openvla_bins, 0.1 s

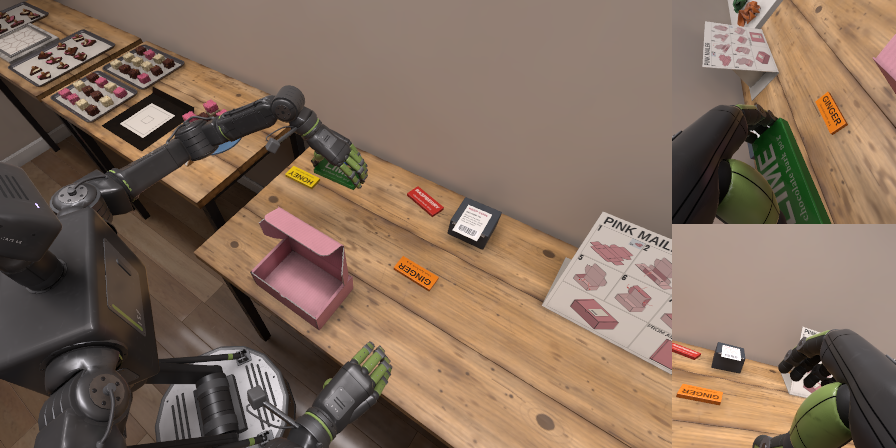R 42 262 735, 31 -3 95, 64 -73 -23, 64, tips 16 7 125, 21 86 125, 4 86 125, -13 86 122, -27 89 109. L 5 -129 1015, 19 47 86, -82 -40 40, 96, tips 16 22 117, 22 -115 119, 4 -114 120, -13 -114 118, -28 -106 101. Base. Camera 1842, -8 -60 -80

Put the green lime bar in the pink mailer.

127 128 128 128 128 128 170 128 128 128 128 128 128 128 128 128 128 128 128 128 128 128 127 128 128 128 128 128 255 128 128 128 128 128 128 128 128 128 128 128 128 128 128 128 128 128 128
